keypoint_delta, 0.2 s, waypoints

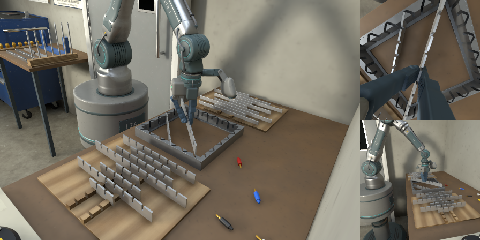R 52 395 733, 1 100 0, 99 -1 11, 3. Base. Camera 1273, 3 47 88, 100 -6 0

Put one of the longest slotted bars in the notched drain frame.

R500500499505500498496500497 B500500500
